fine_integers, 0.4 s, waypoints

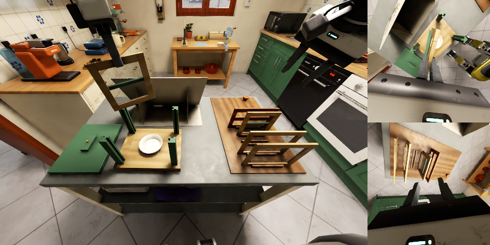R 408 -331 367, 36 -11 -93, 85 45 28, 46. L 484 137 388, 6 -5 -100, -92 -39 -3, 7. Base. Head -5 46. Camera 121 -7 507, 70 -7 -71, -9 -100 0
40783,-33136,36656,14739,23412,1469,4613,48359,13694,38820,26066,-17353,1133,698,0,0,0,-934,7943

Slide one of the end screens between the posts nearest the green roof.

40783,-33066,36651,14740,23405,1463,4613,48314,18555,37084,21122,-23000,2221,46,-1,-2,0,-913,7944
